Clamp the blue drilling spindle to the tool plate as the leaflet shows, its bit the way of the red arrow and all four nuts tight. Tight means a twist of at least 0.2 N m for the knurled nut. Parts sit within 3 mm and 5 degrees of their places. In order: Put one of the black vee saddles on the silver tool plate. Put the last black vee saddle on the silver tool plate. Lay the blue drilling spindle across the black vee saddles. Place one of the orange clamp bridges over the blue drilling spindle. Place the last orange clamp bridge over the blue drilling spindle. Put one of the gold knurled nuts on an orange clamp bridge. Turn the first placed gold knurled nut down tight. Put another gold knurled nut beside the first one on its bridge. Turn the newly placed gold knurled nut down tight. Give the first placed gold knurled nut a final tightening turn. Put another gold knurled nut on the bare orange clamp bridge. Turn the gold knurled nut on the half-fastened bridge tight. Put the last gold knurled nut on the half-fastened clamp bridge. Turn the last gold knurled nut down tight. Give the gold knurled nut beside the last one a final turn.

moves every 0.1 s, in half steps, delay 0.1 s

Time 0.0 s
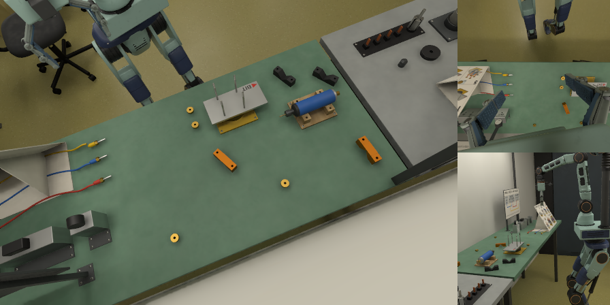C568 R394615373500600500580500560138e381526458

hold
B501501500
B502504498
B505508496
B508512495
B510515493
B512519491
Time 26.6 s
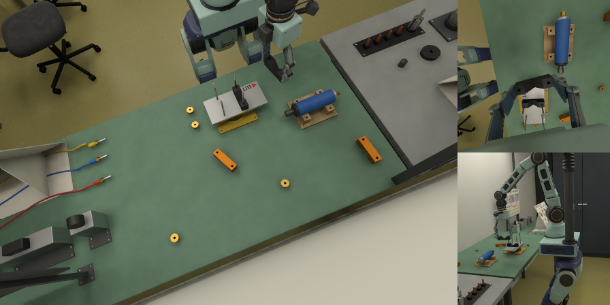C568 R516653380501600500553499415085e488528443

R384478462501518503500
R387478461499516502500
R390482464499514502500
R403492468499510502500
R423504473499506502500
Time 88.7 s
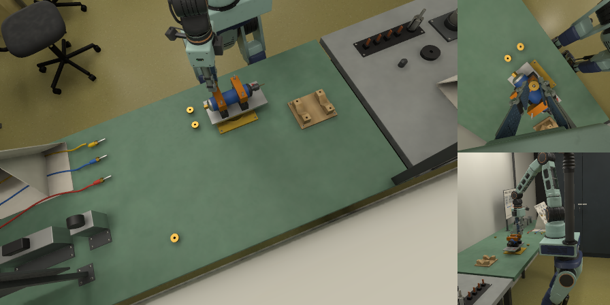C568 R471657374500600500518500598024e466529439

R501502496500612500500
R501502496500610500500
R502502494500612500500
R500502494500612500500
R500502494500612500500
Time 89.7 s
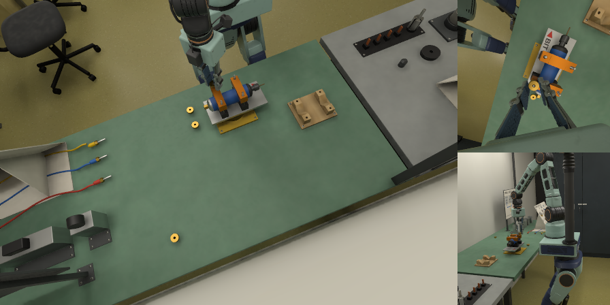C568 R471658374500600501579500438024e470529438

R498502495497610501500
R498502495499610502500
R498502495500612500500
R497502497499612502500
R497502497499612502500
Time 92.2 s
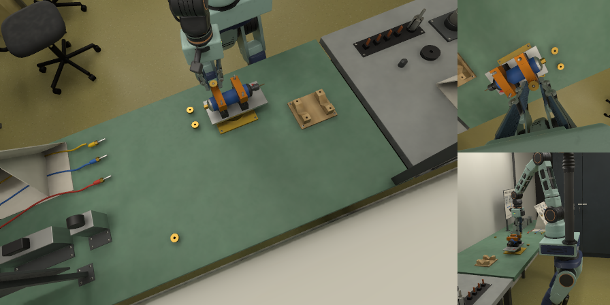C568 R471658373500600500403500475031e476529438

R502500501500388500500
R502500501500390500500
R500500500500392500500
R500500500500390500500
R500500500500390500500
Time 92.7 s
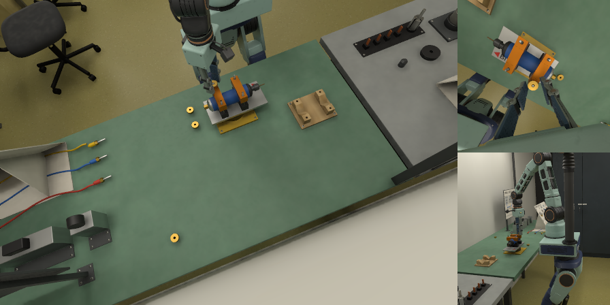C568 R471658373500600500472500404034e475529438

R500500500501390498500
R500500500501392498500
R500500500500390500500
R500500500500392500500
R500500500500392500500
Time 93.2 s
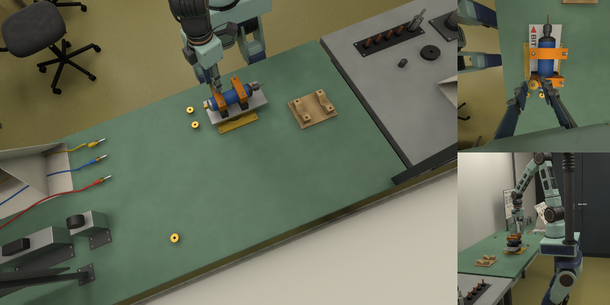C568 R471658373500600500567500426034e474529438

R500500500500390500500
R500500500500390500500
R500500500501392498500
R500500500501390498500
R500500500500390500500
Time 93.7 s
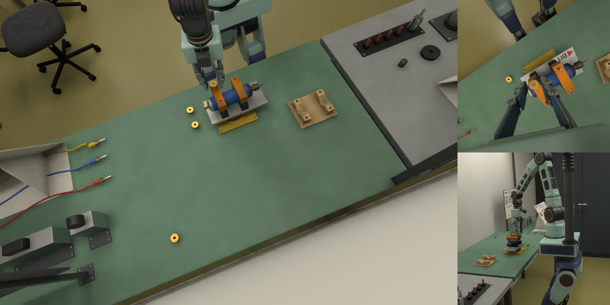C568 R471658373501600500598499519034e472529438

R500500500500392500500
R500500500500388500500
R500500500500388500500
R500500500500390500500
R500500500500390500500
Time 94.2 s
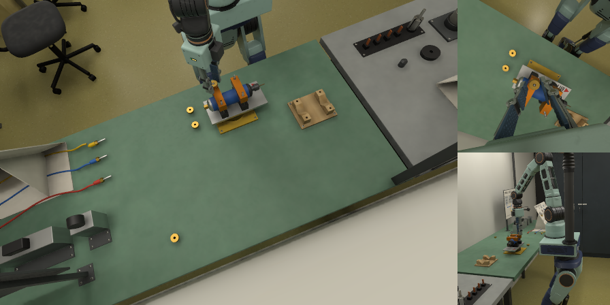C568 R471658373500600500534500594034e471529438

R500500500500390500500
R500500500500390500500
R500500500501392498500
R500500500501392498500
R500500500498392499500
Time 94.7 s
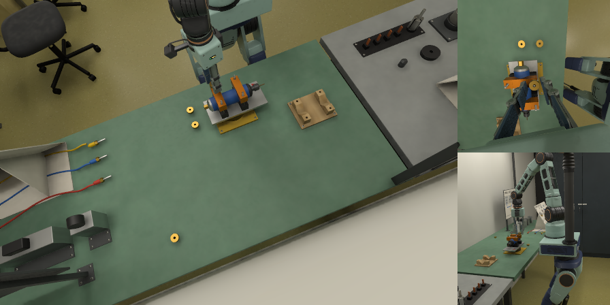C568 R471658373500600501437500578034e470529438

R500500500498392499500
R500500500500398500500
R500500500500434500500
hold
R500500500500496500500
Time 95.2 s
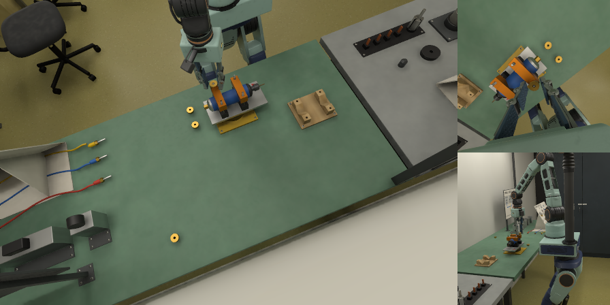C568 R471658373500600500401500510034e469529438

hold
R500500500500500500466
hold
hold
hold
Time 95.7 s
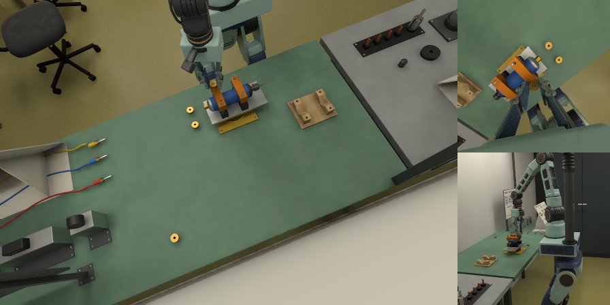C568 R471658373500600500400500510025e469529439

hold
hold
R500500500500508500500
R500500500500546500500
R500500500500588500500
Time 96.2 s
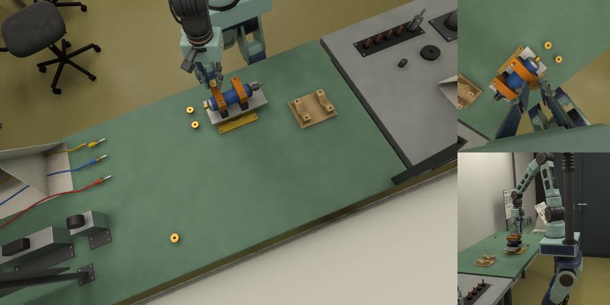C568 R471658373500600500401500516024e469529439

R500500500500606500500
R500500500500608500500
R503500499500610500500
R503500499500610500500
R503500499500610500500
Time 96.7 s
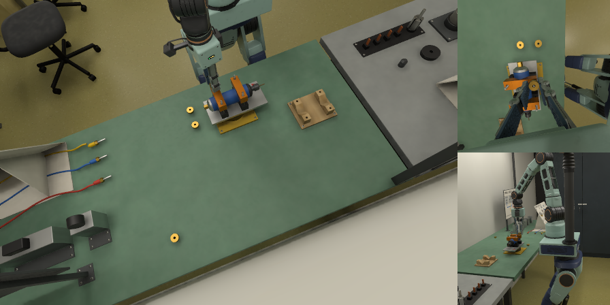C568 R471658373500600500459500591024e470529439

R503500499500608500500
R503500497500610500500
R503500497500610500500
R503500497500610500500
R504500495500608500500
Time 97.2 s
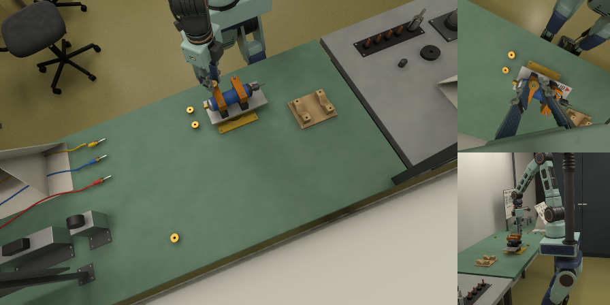C568 R471658374500600500557500582024e472529439

R502500494500610500500
R502500494500610500500
R502500494498608499500
R502500494498608499500
R500500494497610501500
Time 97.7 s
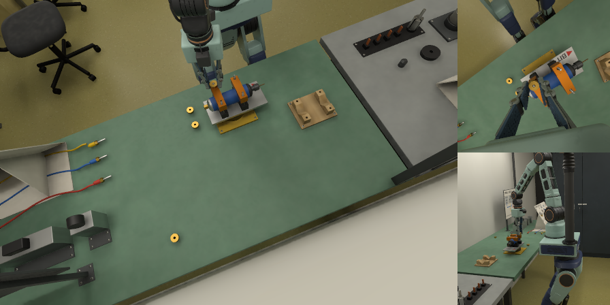C568 R471658374500600501600500495024e474529438

R500500494499610502500
R500500494499612502500
R499500496499610502500e497500501
R499500496499610502500
R499500496500608500500
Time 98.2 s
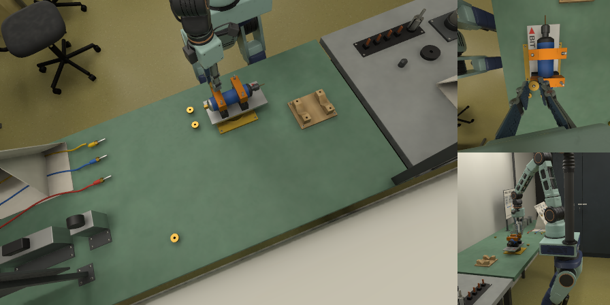C568 R471658374500600500547500412024e474529438

R499500496500610500500
R499500497499610502500
R499500497499610502500
R499500497500610500500
R499500497500610500500
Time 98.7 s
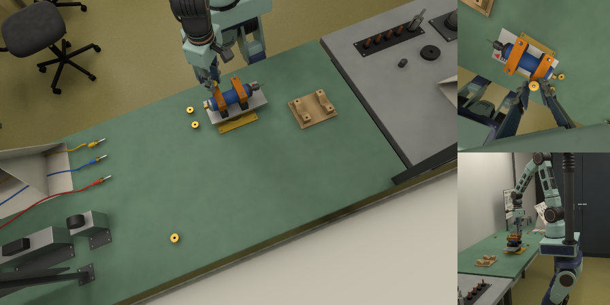C568 R471658373500600500449500414024e475529438

R498500499500610500500
R500500500500610500500
R500500500500602500500
R500500500500564500500
hold
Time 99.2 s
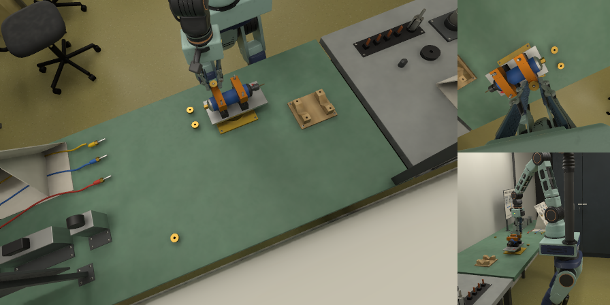C568 R471658373501600500400501492024e477529438

R502500501500504500500
hold
hold
R502500501500454500510
R500500500500408500500
R500500500500390500500
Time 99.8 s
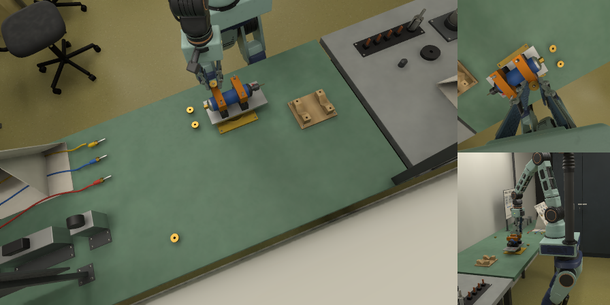C568 R471658373501600500401501485025e477529438

R500500500500392500500
R500500500500390500500
R500500500500390500500
R500500500500392500500
R500500500500390500500
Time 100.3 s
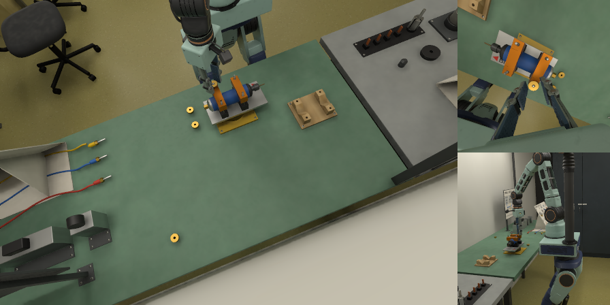C568 R471658373500600500462500407034e476529438

R500500500500390500500
R498500499501392498500
R500500500501392498500
R500500500500390500500
R500500500500390500500
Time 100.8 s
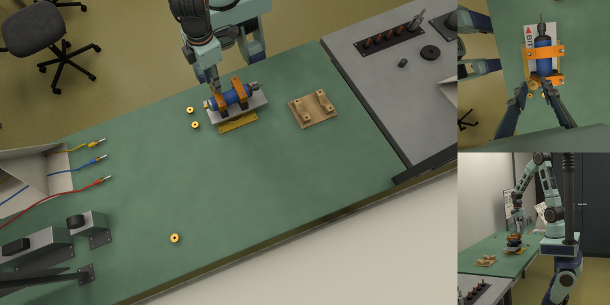C568 R471658373500600500559500420034e475529438

R500500500500390500500
R498500499500392500500
R500500500500390500500
R500500500500390500500
R500500500501390498500
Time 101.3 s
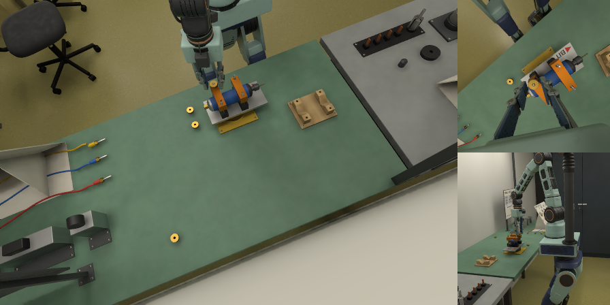C568 R471658373500600500600500509034e474529438

R500500500501390498500
R500500500500390500500
R500500500500390500500
R500500500500390500500e489500502
R500500500500390500500
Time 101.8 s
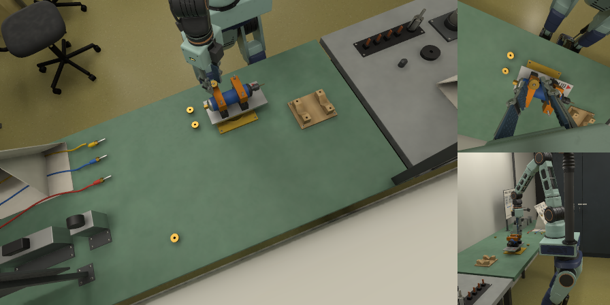C568 R471658373500600500544500590034e472529438

R500500500500390500500
R500500500500392500500
R500500500500392500500
R500500500501392498500
R500500500501390498500
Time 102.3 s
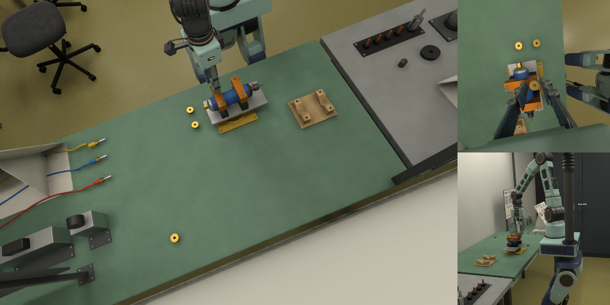C568 R471658373500600500446500584034e470529438

R498500499498390499500
R500500500498400499500
R500498500500436500500
R500500500
hold
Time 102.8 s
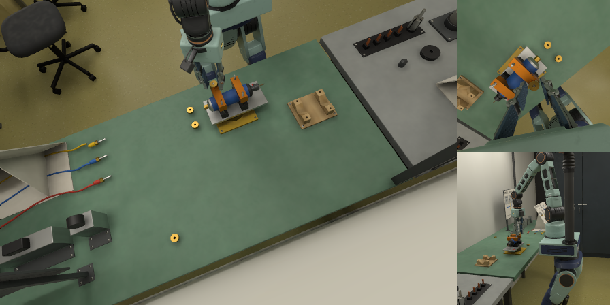C568 R471658373500600500401500511034e469529438

hold
R500500500500500500466
hold
hold
hold
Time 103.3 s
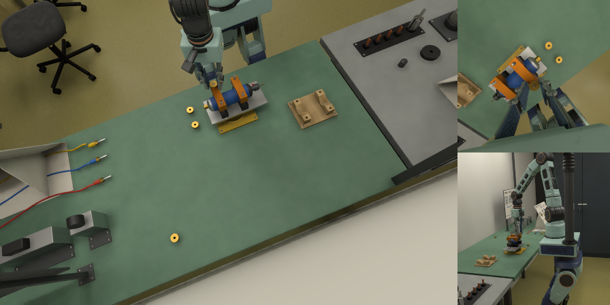C568 R471658373500600500400500510025e469529438

hold
hold
R500500500500508500500
R500500500500546500500
R500500500500586500500
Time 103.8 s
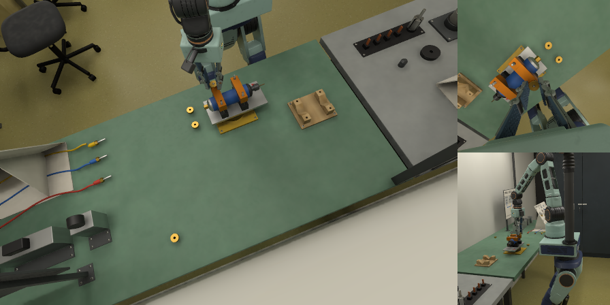C568 R471658373500600500401500512024e469529438

R500500500500606500500
R500500500500610500500
R502500501500610500500
R503500499500608500500
R503500499500610500500
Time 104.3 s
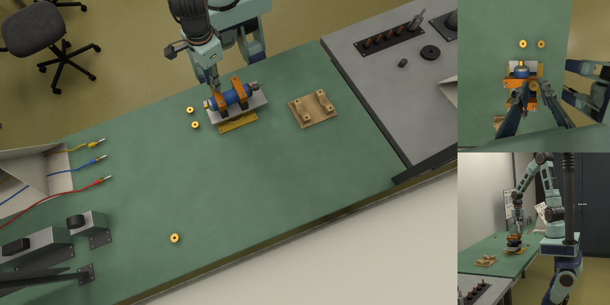C568 R471658373500600500449500586024e470529438

R503500499500608500500
R503500497500610500500
R503500497500610500500
R503500497500610500500
R502500494500608500500
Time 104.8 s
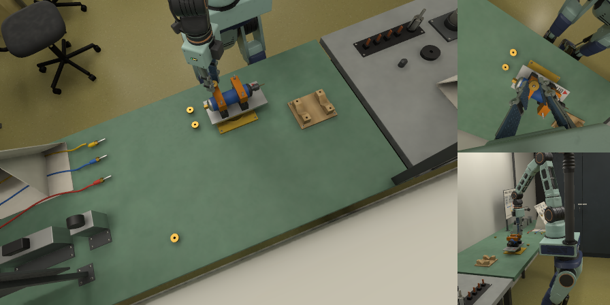C568 R471658374500600500548500588024e472529439

R502500494500610500500
R502500494500610500500
R502500494500612500500
R500500494500610500500
R500500494498610499500
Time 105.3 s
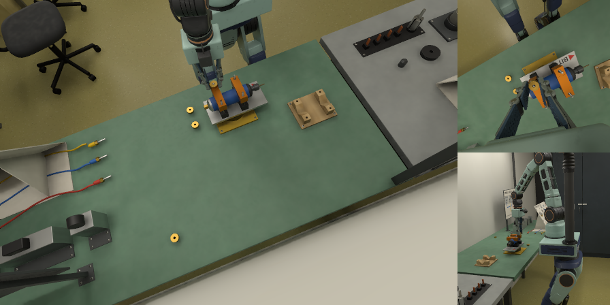C568 R471658374500600501600500505024e474529438

R500500494497612501500
R500500494499610502500
R498500495499608502500
R498500495499608502500
R498500495499610502500e498500499
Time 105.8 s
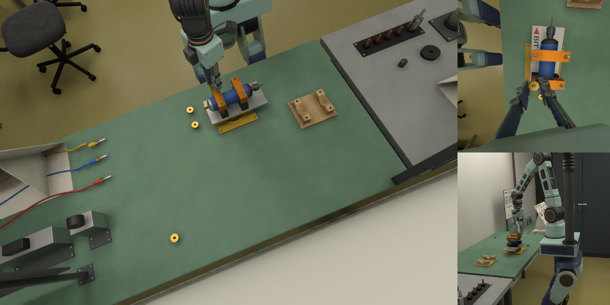C568 R471658374501600501556500417024e475529438

R498500495499610502500
R497500497499610502500
R497500497499610502500
R497500497499610502500
R496500499500610500500
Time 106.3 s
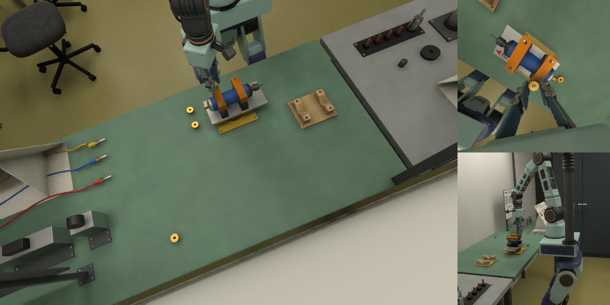C568 R471658373501600500459500409024e476529438

R498500499500608500500
R498500499502610501500
R498500499502602501500
R498500499500562500500
R500500500500524500500
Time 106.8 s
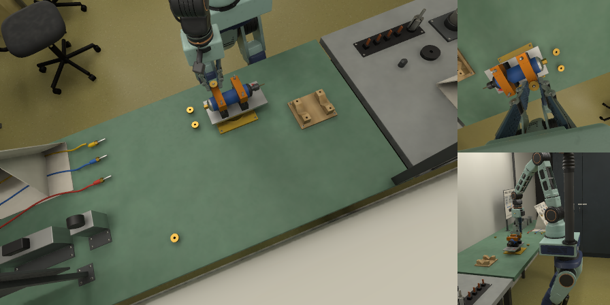C568 R471658373500600500401500487024e477529438

hold
hold
R500500500500454500510
R500500500500408500500
R500500500500390500500
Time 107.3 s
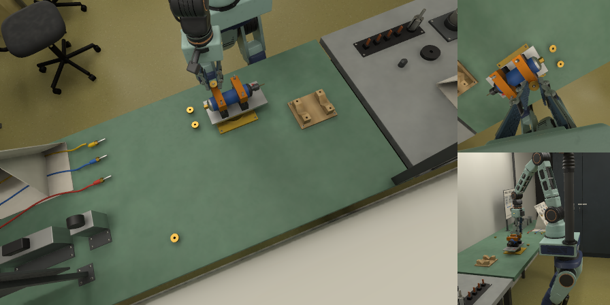C568 R471658373500600500401500485026e477529438

R500498500500390500500
R500498500500390500500
R500500500500390500500
R500502500500390500500
R500500500500390500500
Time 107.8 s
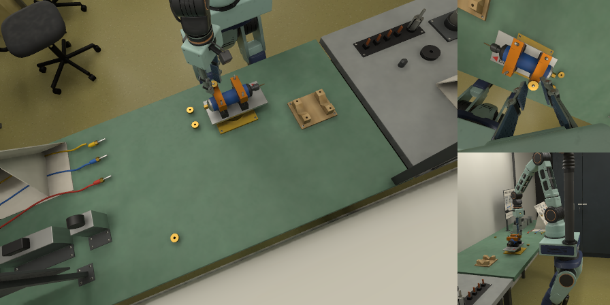C568 R471658373500600500462500408034e476529438

R500500500501390498500
R500500500501390498500
R498500499500390500500
R500500500500392500500
R500500500500390500500
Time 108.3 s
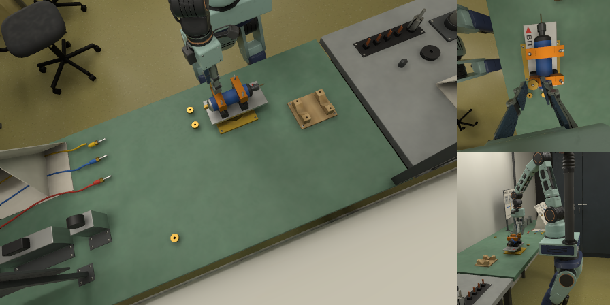C568 R471658373500600500559500420034e475529438

R500500500500392500500
R500500500500390500500
R499500502500390500500
R500500500500390500500e487500500
R500500500500390500500
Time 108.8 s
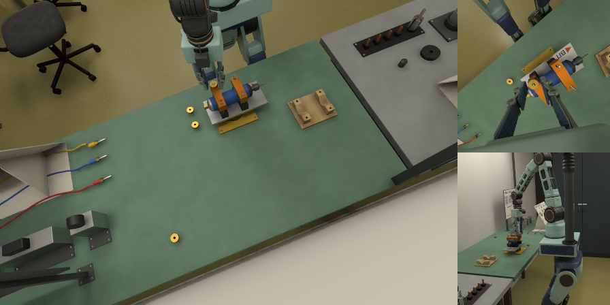C568 R471658373500600500600500509034e474529438

R500500500501390498500
R500500500501390498500
R500500500500392500500
R500500500500392500500
R500500500500390500500
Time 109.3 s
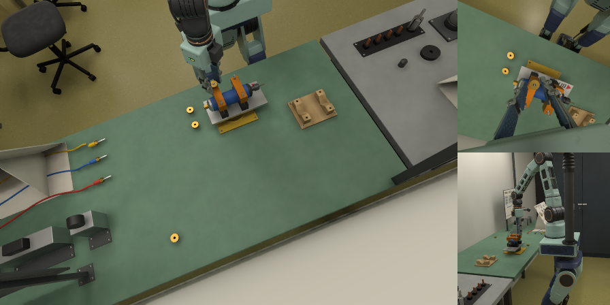C568 R471658373500600500544500590034e471529438

R500500500500390500500
R500500500500390500500
R500500500500390500500
R500500500498388499500
R500500500499392497500
